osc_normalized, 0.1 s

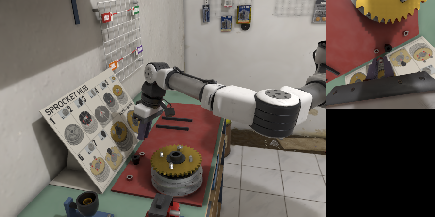R 730 334 103, 23 15 -96, -11 99 13, 16. Base. Camera 193 902 558, 56 -71 -42, -80 -60 -5

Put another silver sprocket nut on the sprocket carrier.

[-0.058, 0.027, 0.029, -0.055, -0.062, 0.258, 0.87, 0.000, 0.000, 0.000]
